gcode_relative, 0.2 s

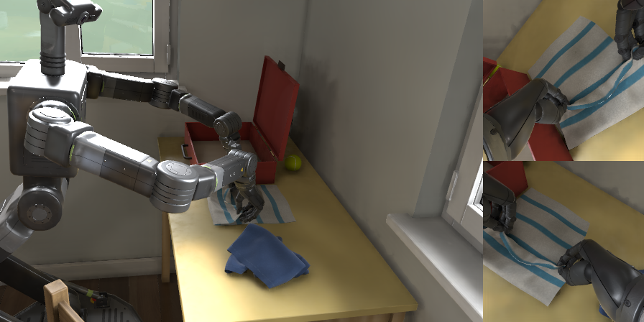R 549 -92 39, -36 25 -90, 93 11 -35, 0, tips 16 47 122, 22 57 126, 5 53 124, -12 51 122, -28 53 110. L 551 82 36, -39 4 -92, -92 8 39, 0, tips 15 -53 119, 22 -59 127, 3 -55 126, -13 -49 122, -27 -51 109. Base. Camera 225 -1331 818, 22 88 -43, 97 -21 8

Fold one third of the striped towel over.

T1 G91 G1 X1.9 Y-2.4 Z3.3 A0.2 B-0.9 C-3.2 S0.0
T2 G91 G1 X1.5 Y0.3 Z4.6 A-0.4 B-1.2 C0.9 S0.0
